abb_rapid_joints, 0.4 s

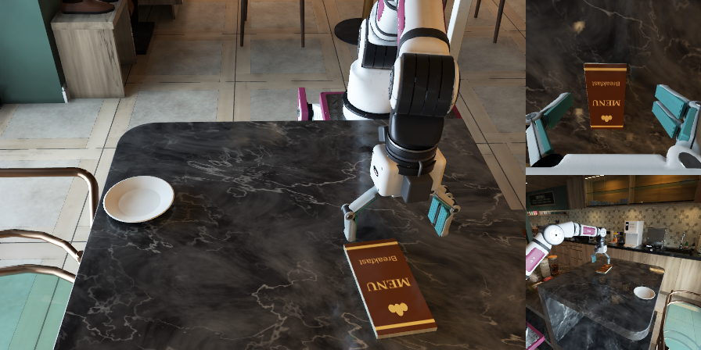R joints 9 42 -2 57 2 82 -19, 918 -106 71, -1 1 -100, -14 99 1, 120. Torso joints 380. Camera 1486 -305 648, -77 1 -64, 2 100 0
MoveAbsJ [8.5,41.6,-2.5,56.9,2.0,82.2,-18.9], vmax, fine, tool0;
g_MoveTo 120.0;
Set_torso [380.0];

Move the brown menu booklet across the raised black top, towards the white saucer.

MoveAbsJ [8.7,42.7,-2.5,55.0,1.9,82.3,-19.1], vmax, fine, tool0;
